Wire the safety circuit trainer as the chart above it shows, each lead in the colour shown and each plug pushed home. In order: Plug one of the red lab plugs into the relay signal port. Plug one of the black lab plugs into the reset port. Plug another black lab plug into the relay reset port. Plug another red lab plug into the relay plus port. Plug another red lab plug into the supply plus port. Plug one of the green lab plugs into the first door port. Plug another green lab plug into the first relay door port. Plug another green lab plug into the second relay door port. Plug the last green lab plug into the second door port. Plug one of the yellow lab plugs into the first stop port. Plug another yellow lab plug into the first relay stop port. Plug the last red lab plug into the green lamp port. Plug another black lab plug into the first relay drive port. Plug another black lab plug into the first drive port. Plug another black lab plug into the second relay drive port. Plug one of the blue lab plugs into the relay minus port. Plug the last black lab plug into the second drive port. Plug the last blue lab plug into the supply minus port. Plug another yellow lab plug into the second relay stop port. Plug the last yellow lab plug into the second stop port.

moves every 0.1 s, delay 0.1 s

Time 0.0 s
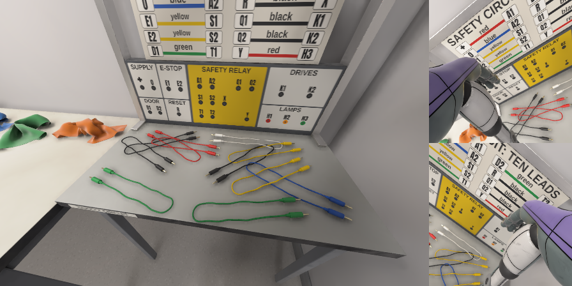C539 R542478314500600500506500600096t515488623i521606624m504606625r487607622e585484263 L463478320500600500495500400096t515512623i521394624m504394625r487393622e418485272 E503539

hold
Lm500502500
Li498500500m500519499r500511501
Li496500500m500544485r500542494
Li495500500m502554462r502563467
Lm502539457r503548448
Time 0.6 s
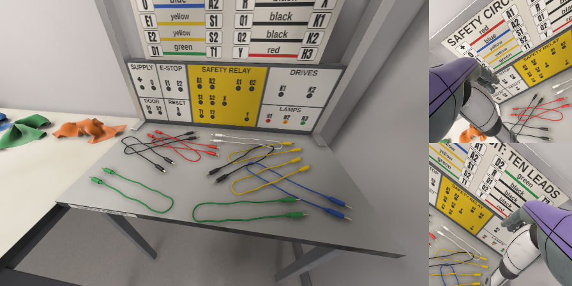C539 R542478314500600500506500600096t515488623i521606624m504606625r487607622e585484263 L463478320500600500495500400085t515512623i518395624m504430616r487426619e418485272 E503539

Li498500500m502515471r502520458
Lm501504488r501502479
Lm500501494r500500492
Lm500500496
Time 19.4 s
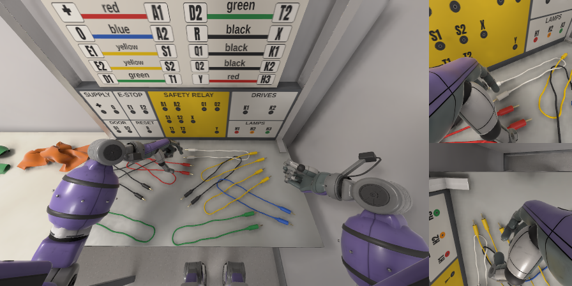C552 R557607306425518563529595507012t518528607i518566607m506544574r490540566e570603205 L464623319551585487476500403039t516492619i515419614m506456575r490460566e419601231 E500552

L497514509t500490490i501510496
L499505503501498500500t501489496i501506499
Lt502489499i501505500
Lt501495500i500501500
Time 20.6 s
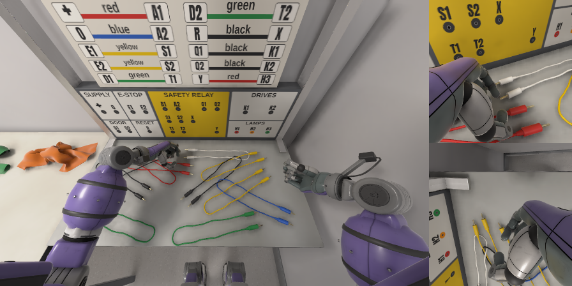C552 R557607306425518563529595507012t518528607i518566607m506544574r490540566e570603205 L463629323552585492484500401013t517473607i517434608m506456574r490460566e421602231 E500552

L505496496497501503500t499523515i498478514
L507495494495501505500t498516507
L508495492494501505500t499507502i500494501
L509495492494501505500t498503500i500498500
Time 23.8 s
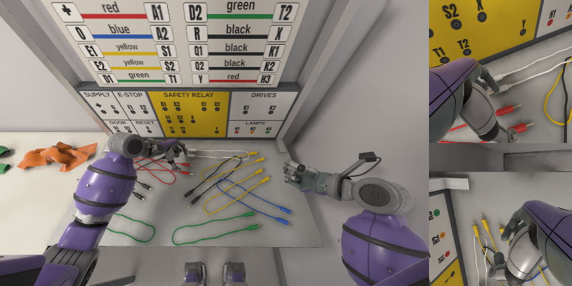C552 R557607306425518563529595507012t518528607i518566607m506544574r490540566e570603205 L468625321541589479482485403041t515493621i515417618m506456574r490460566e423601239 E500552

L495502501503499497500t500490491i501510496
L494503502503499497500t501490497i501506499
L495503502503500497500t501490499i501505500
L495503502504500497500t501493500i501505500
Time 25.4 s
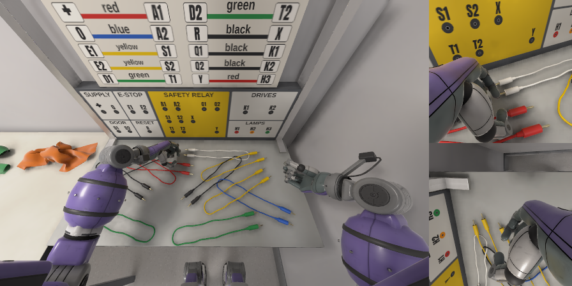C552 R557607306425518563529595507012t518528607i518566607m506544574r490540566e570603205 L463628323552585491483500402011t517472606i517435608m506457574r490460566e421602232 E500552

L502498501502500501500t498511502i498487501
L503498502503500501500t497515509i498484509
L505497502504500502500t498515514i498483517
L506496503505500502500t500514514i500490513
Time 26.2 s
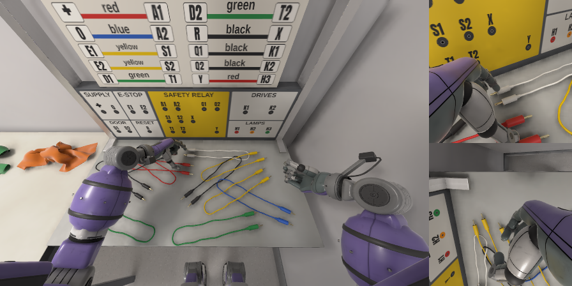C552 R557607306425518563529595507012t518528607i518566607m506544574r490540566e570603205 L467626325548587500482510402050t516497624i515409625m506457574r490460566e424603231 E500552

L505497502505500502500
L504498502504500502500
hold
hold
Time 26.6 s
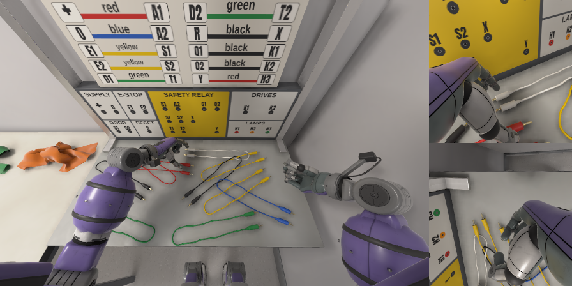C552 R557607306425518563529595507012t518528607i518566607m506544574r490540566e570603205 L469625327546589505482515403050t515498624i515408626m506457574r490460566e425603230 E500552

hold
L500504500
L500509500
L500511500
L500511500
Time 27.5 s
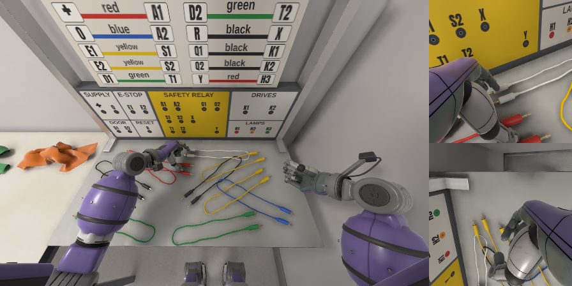C552 R557607306425518563529595507012t518528607i518566607m506544574r490540566e570603205 L469631326546589505482515403050t515498624i515408626m506457574r490460566e426604228 E500552

L498496493
L499491497
L500489500
L500489501
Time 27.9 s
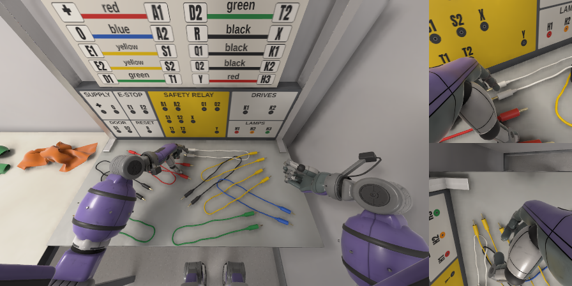C552 R557607306425518563529595507012t518528607i518566607m506544574r490540566e570603205 L468630323546589505482515403050t515498624i515408626m506457574r490460566e425603226 E500552

L500490500
L500492500
hold
hold
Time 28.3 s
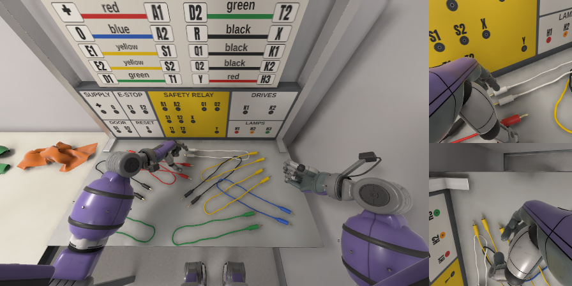C552 R557607306425518563529595507012t518528607i518566607m506544574r490540566e570603205 L468626324546589505482515403050t515498624i515408626m506457574r490460566e424603227 E500552

L500500500
hold
Lt500499499i500501500
Lt500494494i500507492
L499501500499500499500t501488486i500511486
L497502500497500499500t501489484i501511483
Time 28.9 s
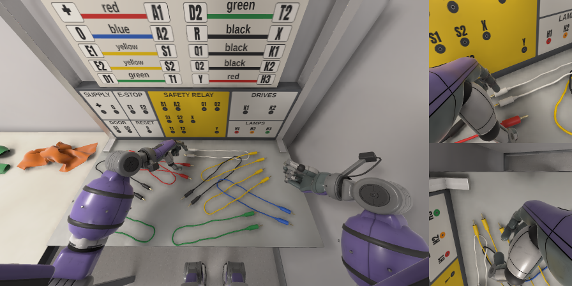C552 R557607306425518563529595507012t518528607i518566607m506544574r490540566e570603205 L468625324546589505482515403042t516492621i515415621m506457574r490460566e424603227 E500552

L495502500496500499500t500490489i501509490
L495502500496501498500t500489495i501510496
L496502500496501498500t501491498i501510499
L496502501496500498500t501492499i500505500
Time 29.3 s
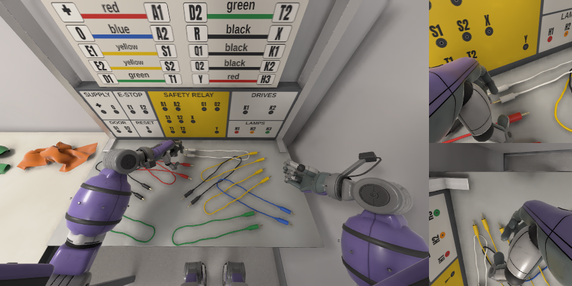C552 R557607306425518563529595507012t518528607i518566607m506544574r490540566e570603205 L466626323549587499482509402018t517476607i517430608m506457574r490460566e422602229 E500552

L495503501496500499500t500498500i500501500
L495503500496500499500t500501499i501505498m500500499r500500499
L496502500496500498500t500504500i500502500m500499500r501500500
L496502500496500498500t500498500i500502500r500500501e501500503
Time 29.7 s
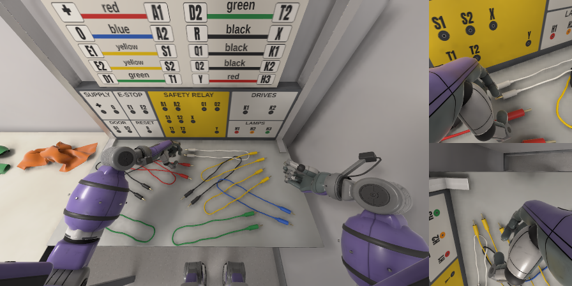C552 R557607306425518563529595507012t518528607i518566607m506544574r490540566e570603205 L465627323550586495482505402014t517474606i518434607m506457574r490460566e421602230 E500552

L496503500496500498500t501493498i501505498m500500499r500500499
L497502500t500499500i500500501m500500501r499500500
L498501500498500500500t500499500i500502500m500500501
L499501500499500500500t500501501i499497501r500500501
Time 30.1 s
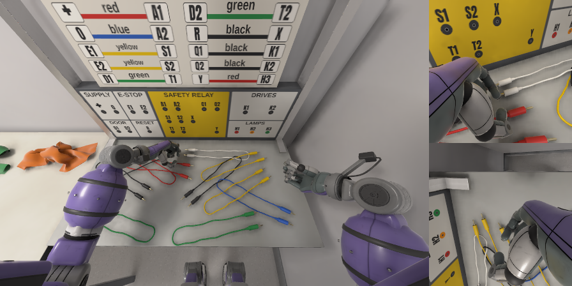C552 R557607306425518563529595507012t518528607i518566607m506544574r490540566e570603205 L463628323552585490482500402011t517472606i518436607m506456574r490460566e421601232 E500552

hold
hold
hold
L505504498504499499500
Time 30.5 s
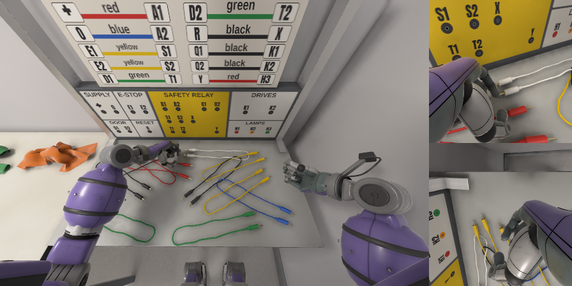C552 R557607306425518563529595507012t518528607i518566607m506544574r490540566e570603205 L463628323552585490482500402012t517472606i517434608m506456575r490460566e421601232 E500552

L511510497507498498500
L514515497507498498500
L512517498504499499500
L507517498
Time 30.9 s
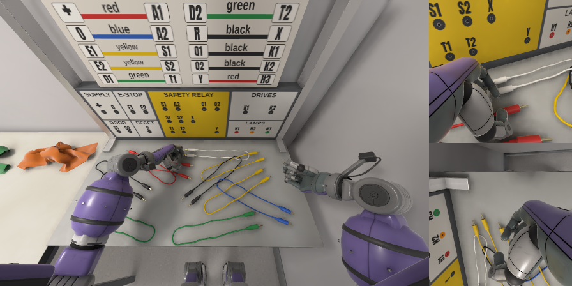C552 R557607306425518563529595507012t518528607i518566607m506544574r490540566e570603205 L468633323554584498484509402012t517472606i517434608m506456575r490460566e425603227 E500552

L503514499
L501508500
hold
L500501500
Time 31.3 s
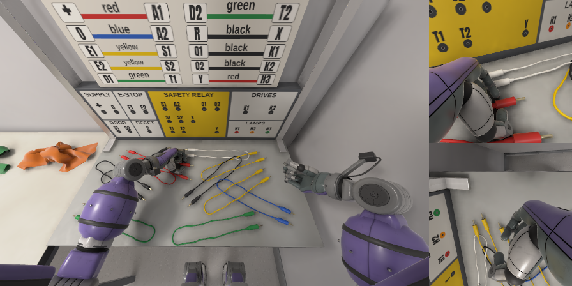C552 R557607306425518563529595507012t518528607i518566607m506544574r490540566e570603205 L469638322554584499484509402011t518471606i517434608m506456575r490460566e427604226 E500552

hold
Lt499498501i500503500
Lt500496500i501505500
hold
Lt500497500i501505500
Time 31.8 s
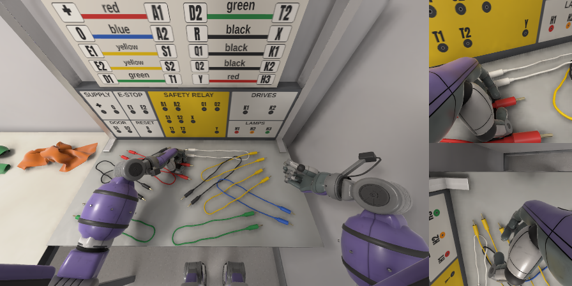C552 R557607306425518563529595507012t518528607i518566607m506544574r490540566e570603205 L469638322554584499484509402006t518468606i518438608m506456575r490460566e427604226 E500552

Li500505500
Lt499498500i500505500
Lt499498500i500505500
Lt500498499i501504498m500500499r500500499
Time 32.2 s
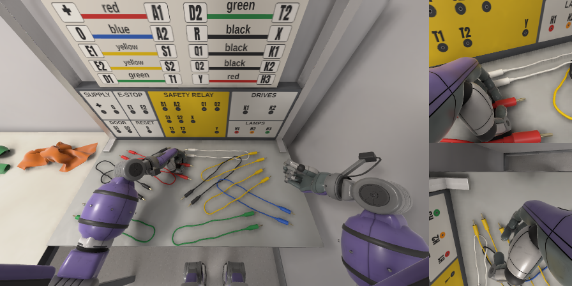C552 R557607306425518563529595507012t518528607i518566607m506544574r490540566e570603205 L469638322554584499484509402002t518466606i518443608m506456575r490460566e427604226 E500552

Lt501489495i503511494m500500497r500500497
Lt502482490i504517488
Lt501484492i501515491m500500497r500500497
L500501500t501484491i500516490m500500497r500500497
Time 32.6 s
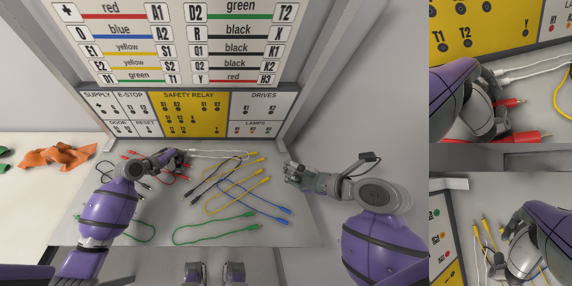C552 R557607306425518563529595507012t518528607i518566607m506544574r490540566e570603205 L469638322554584499484509402001t518466606i519444608m506456571r490460563e427604226 E500552

Lt501488494i502512493m500500497r500500497
Lm500500497r500500497
Lt501489494i503511493m500500497r500499497
Lt501488493i503512492m500500497r500499497
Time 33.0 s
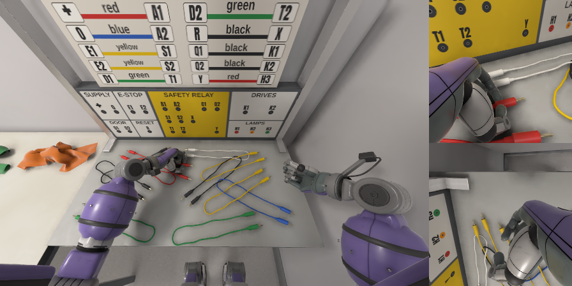C552 R557607306425518563529595507012t518528607i518566607m506544574r490540566e570603205 L469638322554584499484509402001t518465606i519444608m506456567r490459559e427604226 E500552

Lt501486492i503514491m500500497
Lt501484491i503516489m500500497r500499498
Lt501482490i504517488m500499498
L500499500t502481488i505519486m500499498r500499499
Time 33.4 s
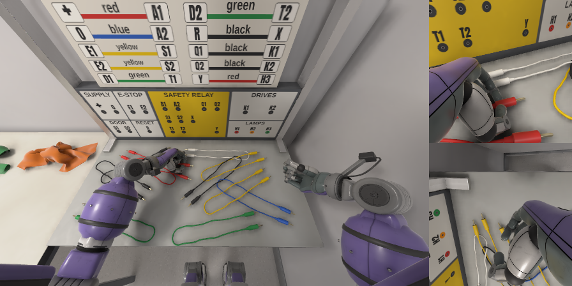C552 R557607306425518563529595507012t518528607i518566607m506544574r490540566e570603205 L469638322554584499484509402000t518465606i518444608m507456564r490458557e427604226 E500552

L502486500r500499499
L505472501498499500500t501482490i504518488
L509467502491493501500t501487493i503514491r500499499
L513471502482486502500i503513491
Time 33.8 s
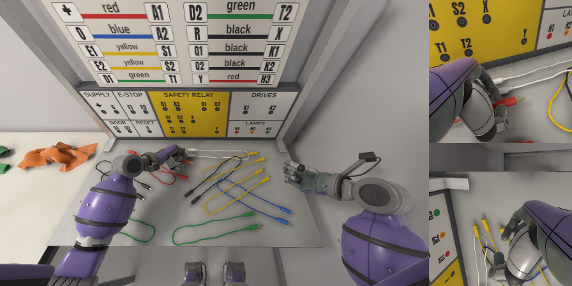C552 R557607306425518563529595507012t518528607i518566607m506544574r490540566e570603205 L471628322554584496488503401001t518465606i519444608m507455562r490457555e428604229 E500552

L514479502477481501500t501485492i503515490
L513486502475478499500t501483490i504517488
L514490502476477498500t501482489i504518487r500500501e518499528
L516491502476476496500t502481488i504519486e510496528
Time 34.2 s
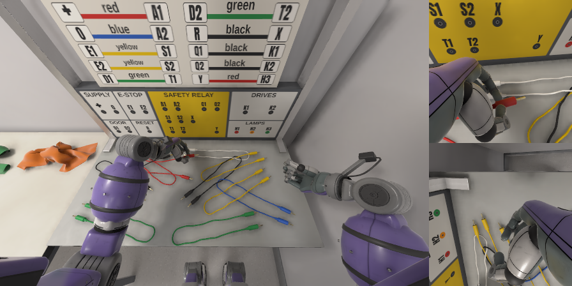C552 R557607306425518563529595507012t518528607i518566607m506544574r490540566e570603205 L476622323557581486515472405001t518465606i519444608m507455562r490456555e435605237 E500552

L517494502478475494500e503495524
L518496502480474492500e499494520
L519498503483472491500e499495515
L520499503485471491500e500496511
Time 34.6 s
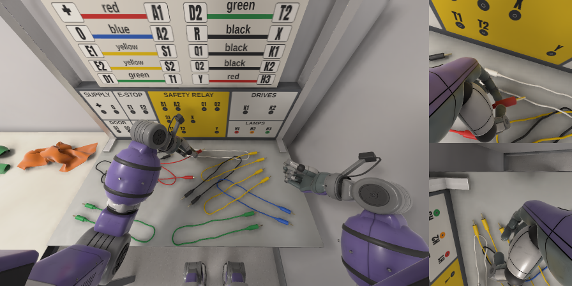C552 R557607306425518563529595507012t518528607i518566607m506544574r490540566e570603205 L484619324570570486543443430001t518465606i519444608m507455562r490456556e437603247 E500552

L522501504488469491500e501498507
L523501506492468492500e503499505
L524503507495467493500t501483489i504518487e505500505
L522504509497467496500t501484491i504516489e508499508
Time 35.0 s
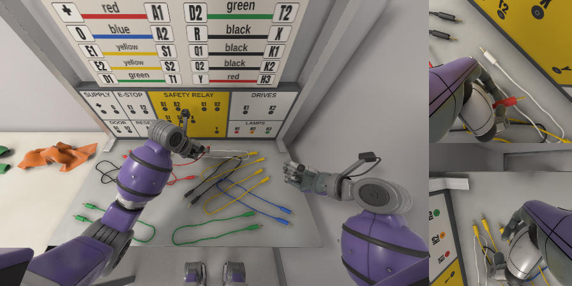C552 R557607306425518563529595507012t518528607i518566607m506544574r490540566e570603205 L495619327579560516561427468001t518465606i519444608m507455562r490456556e438602251 E500552

L522506514499466500500t500489494i502512492m500499499r500500499e513496516
L521508519500469503500t500492496i502510494e522494520
L517509527500479503500e526492521
L512508532500489502500t502489494i500511493m500501501e523491521
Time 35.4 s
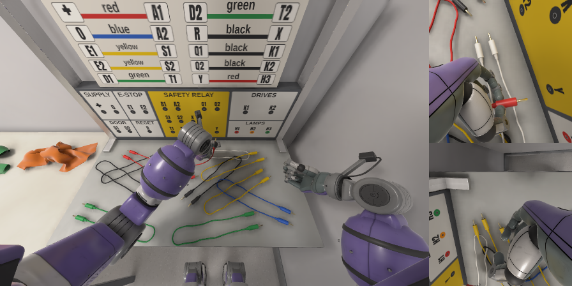C552 R557607306425518564529595507012t518528607i518566607m506544574r490540566e570603205 L503622335565561545570428495002t517465606i520444608m506454561r490456555e444601257 E500552

L505505521t502487493i502513492r500500501
L501502507t502484491i501515490
Lt502485492i498514491
Lt502490495i499510494r500500499
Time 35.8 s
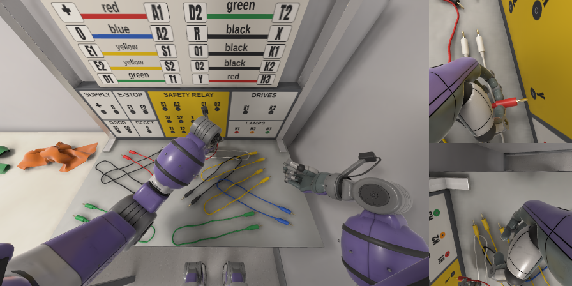C552 R557607306425518563529595507012t518528607i518566607m506544574r490540566e570603205 L505624342562562548571429499001t517465606i520444608m507455562r490456556e450598263 E500552

hold
hold
L500500500t501490495i502511494r500500501
hold
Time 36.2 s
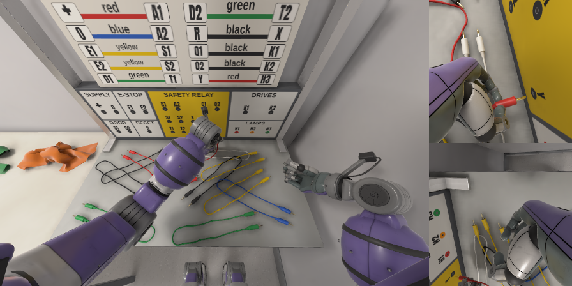C552 R557607306425518563529595507012t518528607i518566607m506544574r490540566e570603205 L505624342562562548571429499001t517465606i518444608m507455562r490456555e450598263 E500552

hold
hold
hold
hold
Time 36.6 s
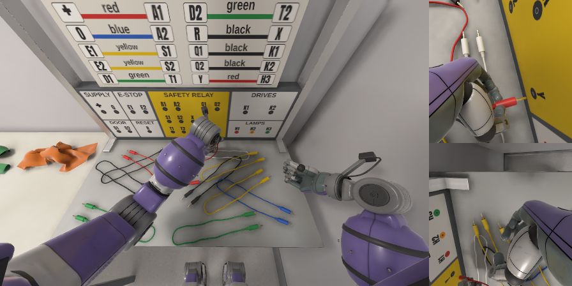C552 R557607306425518563529595507012t518528607i518566607m506544574r490540566e570603205 L505624342562562548571429499001t517465606i519444608m507455562r490456556e450598263 E500552

hold
hold
hold
Lt500490495i502511493
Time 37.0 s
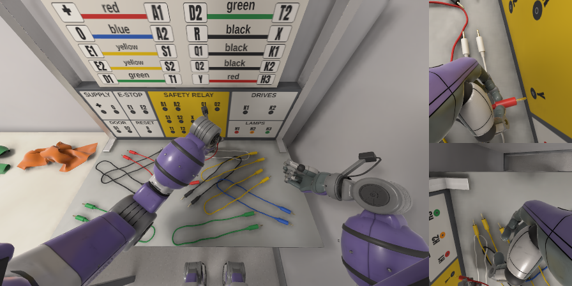C552 R557607306425518563529595507012t518528607i518566607m506544574r490540566e570603205 L505624342562562548571429499001t517465606i519444608m507455562r490456556e450598263 E500552

hold
hold
L500500501499500500500i498509495
L499500502498500500500
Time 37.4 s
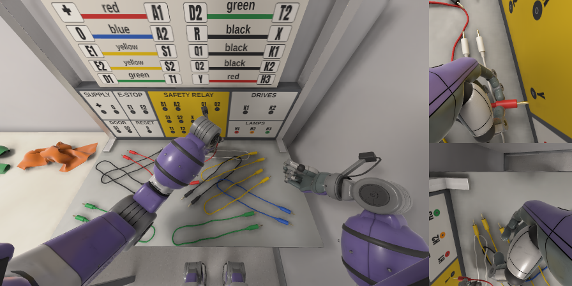C552 R557607306425518563529595507012t518528607i518566607m506544574r490540566e570603205 L505624343562562548571429500001t515465607i521445608m507455562r490456556e450598263 E500552

L499500504497500500500
L499501504496500500500i503511493
L499500505496500500500
L499499505496500500500
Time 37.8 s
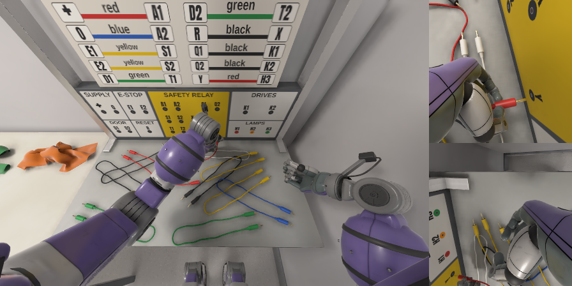C552 R557607306425518563529595507012t518528607i518566607m506544574r490540566e570603205 L504624344562564545571429503001t515465607i518444609m507455562r490456556e451597265 E500552

L499499504497500500500
L499500504498500500500
L500500504
L500500504
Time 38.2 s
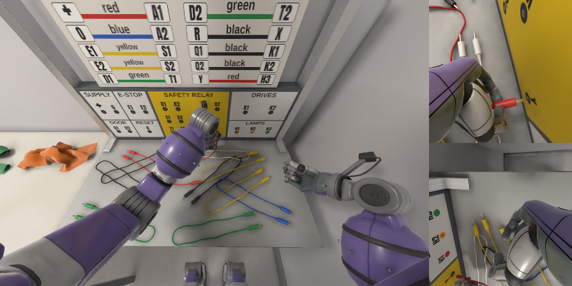C552 R557607306425518563529595507012t518528607i518566607m506544574r490540566e570603205 L504624346562566542571430506001t515465607i519444609m507455562r490456556e452596267 E500552

L500500504
L500500504t500490495
L500499505t501488494i503513491
Lt502486493i503515490
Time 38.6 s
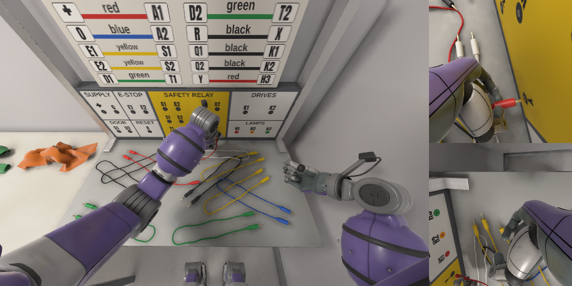C552 R557607306425518563529595507012t518528607i518566607m506544574r490540566e570603206 L504624347562566542571430506001t513465606i518444609m507455562r490456556e453595269 E500552

L500500500t504485492i504517488
Lt504485492
L500500500
hold
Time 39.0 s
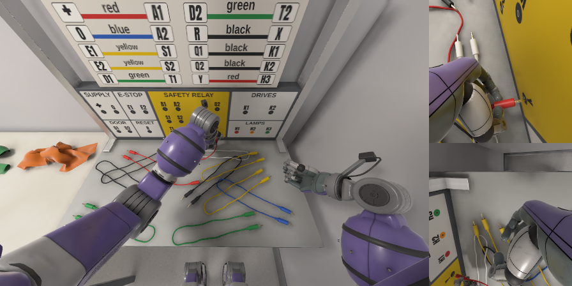C552 R557607306425518563529595507012t518528607i518566607m506544574r490540566e570603205 L504624347562566542571429506000t513465606i519444609m507455562r490456556e452595268 E500552

hold
hold
L500500499t502489495i503513491m500499499r500500499
L500500496t502491496i503511493
L499500495
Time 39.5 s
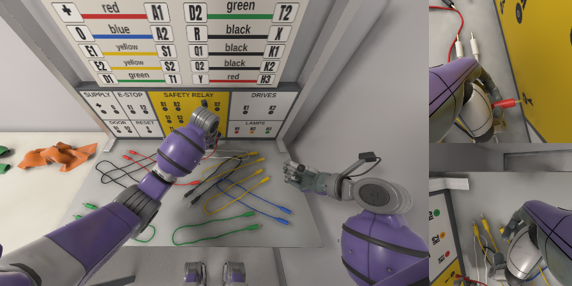C552 R557607306425518563529595507012t518528607i518566607m506544574r490540566e570603205 L504624346562566542571430506001t513465606i518444609m507455562r490456555e452595268 E500552

L499501498m500500501
L499502501
L499502502
L500500503
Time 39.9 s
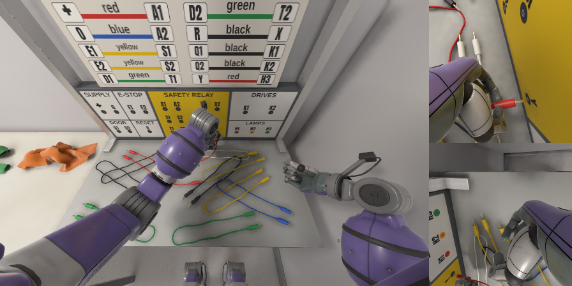C552 R557607306425518563529595507012t518528607i518566607m506544574r490540566e570603205 L504625346562566542571430506001t513465606i519444609m506454563r490456555e452595267 E500552

L500500504
L500500504
L500500504
L500499504
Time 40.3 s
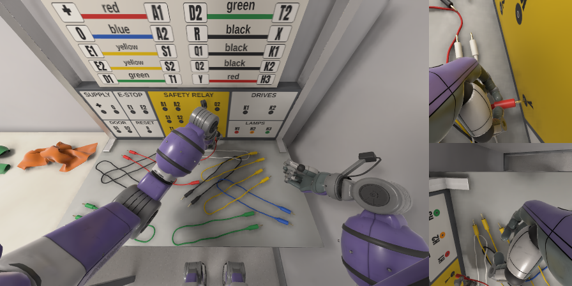C552 R557607306425518563529595507012t518528607i518566607m506544574r490540566e570603205 L503625347562566542571430506001t514465606i519444609m506454563r490456555e452595268 E500552

hold
Lt502490495i503512492r500500501
Lt502488494i503514490
Lt503485492i504516488
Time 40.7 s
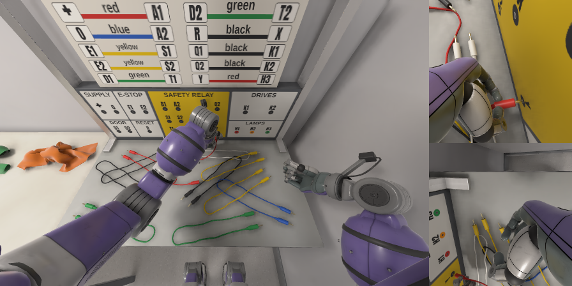C552 R557607306425518563529595507012t518528607i518566607m506544574r490540566e570603205 L503625348562566542571430506001t514465606i518444608m506454563r490456556e453595269 E500552

L501499501t503483490i504518486
L502498501t503481489i504520485
L502498502t504480488i505521484
L501498504
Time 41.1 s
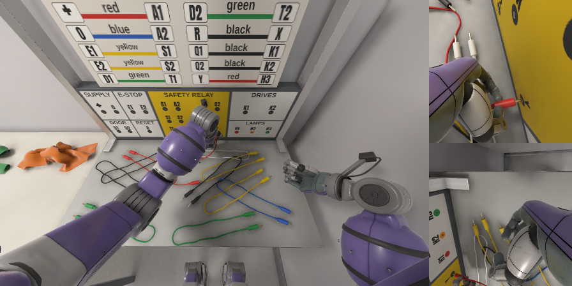C552 R557607306425518563529595507012t518528607i518566607m506544574r490540566e570603205 L504624348562566542571430506001t514465606i519444608m506454563r490456556e453595269 E500552

L501498505
L501499505
L501499505
L501499506
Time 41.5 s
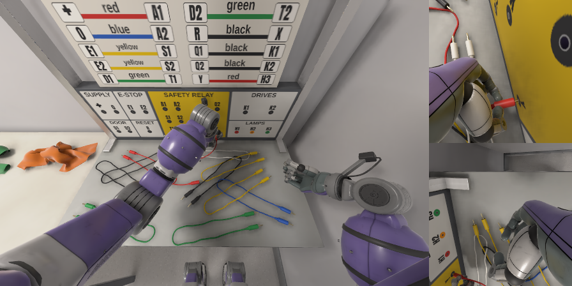C552 R557607306425518563529595507012t518528607i518566607m506544574r490540566e570603205 L504624349562566542571430506000t513465606i518444609m506454563r490456556e454594270 E500552

L501499508
L500499508
L500499509
L500499510
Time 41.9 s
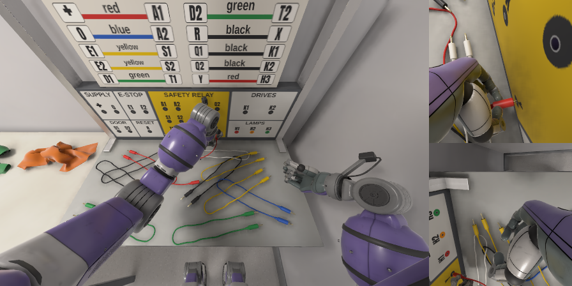C552 R557607306425518564529595507012t518528607i518566607m506544574r490540566e570603206 L504624351562566542571430506000t512464605i518444609m506454563r490456556e454593271 E500552

L500499510t505482490i505521483
L500499509t509480488i505520485
hold
L500499508
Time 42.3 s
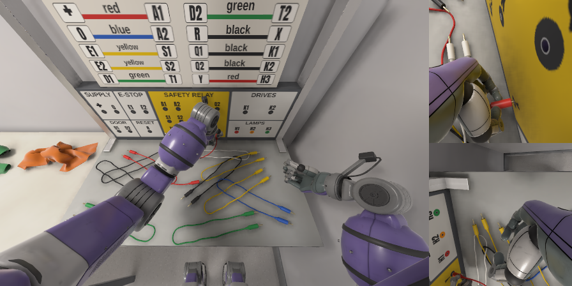C552 R557607306425518564529595507012t518528607i518566607m506544574r490540566e570603206 L504624352562566542571430506000t511464605i518444609m506454563r490456556e454593272 E500552

hold
hold
L500499505501500500500
L501498505502500500500
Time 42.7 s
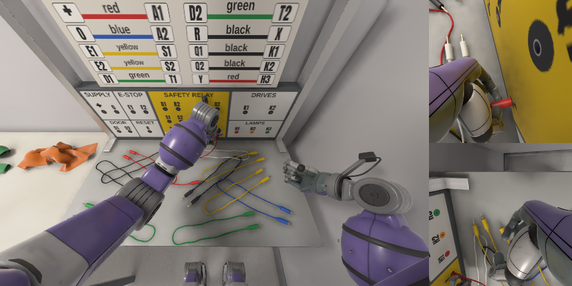C552 R557607306425518563529595507012t518528607i518566607m506544574r490540566e570603206 L504624352562566542571430506000t511464605i518444609m506454563r490456556e455592272 E500552

L501498506
L501498508502500500500
L501498509
L500498511
